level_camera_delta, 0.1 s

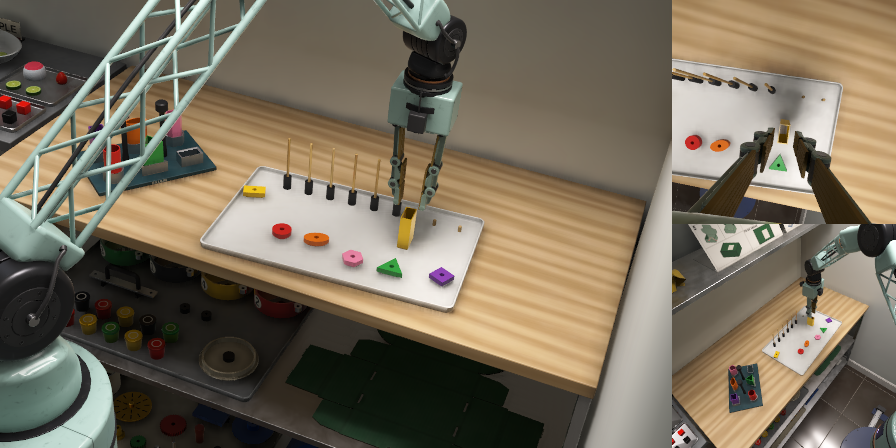R 220 1009 1556, 0 100 0, 95 0 -32, 39. Base. Camera 1987, 4 57 82, 100 -7 0

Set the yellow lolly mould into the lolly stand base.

R500505501500500500500 B500500500
